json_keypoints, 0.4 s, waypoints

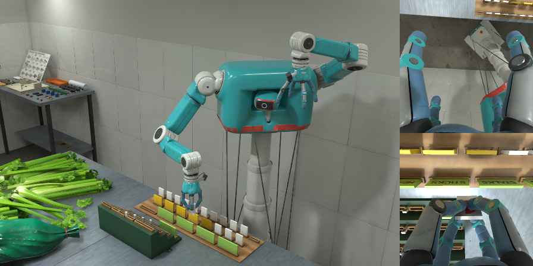R 318 -385 131, 2 0 -100, 100 -6 2, 5, tips 0 -9 121, 10 0 122, 0 9 122, -9 0 122. L 419 -2 621, 0 0 -100, 0 -100 0, 126, tips 0 73 123, 73 0 123, 0 -73 123, -73 0 123. Base. Camera 1857 -574 1063, -92 13 -36, 14 99 1
{"right": {"points": [314.8, -385.6, 251.1, 305.5, -384.4, 130.8, 330.0, -385.7, 131.4], "thumb": [0.0, -9.2, 121.3], "index": [10.3, 0.0, 122.0], "middle": [0.0, 8.8, 122.3], "ring": [-8.5, 0.0, 122.2]}, "left": {"points": [419.2, -1.8, 740.9, 418.9, -74.9, 620.9, 418.9, 71.2, 620.8], "thumb": [0.0, 72.7, 123.1], "index": [72.8, 0.0, 123.1], "middle": [0.0, -72.8, 123.1], "ring": [-72.8, 0.0, 123.1]}, "base": [0.0, 0.0, 0.000]}

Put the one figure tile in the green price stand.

{"right": {"points": [261.4, -534.9, 226.4, 255.2, -533.9, 106.1, 275.2, -535.2, 106.8], "thumb": [0.0, 18.1, 98.9], "index": [-27.3, 0.0, 84.0], "middle": [0.0, -29.2, 82.2], "ring": [29.7, 0.0, 82.3]}, "left": {"points": [419.1, -1.9, 740.8, 418.9, -75.0, 620.9, 419.0, 71.1, 620.8]}}
